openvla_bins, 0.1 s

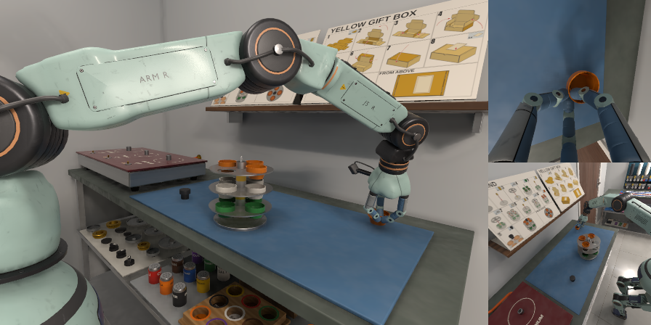R 361 143 687, 8 86 50, 97 -19 17, 2, tips 0 -9 145, 8 5 146, -8 3 145. Base. Camera 291, 2 -99 -17

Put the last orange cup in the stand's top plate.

120 118 125 127 128 128 0 128 128 128 128 128 128 128 128 128 128 128 128
